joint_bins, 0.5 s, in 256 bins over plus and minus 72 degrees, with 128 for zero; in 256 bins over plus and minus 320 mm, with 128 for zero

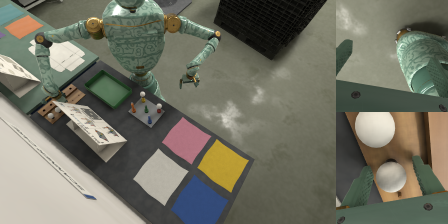R joints 75 87 -109 87 107 -59 62, 311 -580 29, -1 0 -100, -72 -70 1, 58. L joints 28 74 -45 128 95 -99 79, 322 340 100, 0 0 -100, 0 -100 0, 110. Torso joints 367. Base. Camera 1107 8 1227, -46 11 -88, 16 99 4

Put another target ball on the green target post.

128 128 128 127 128 128 128 59 128 128 128 128 128 128 128 255 128 128 128 128
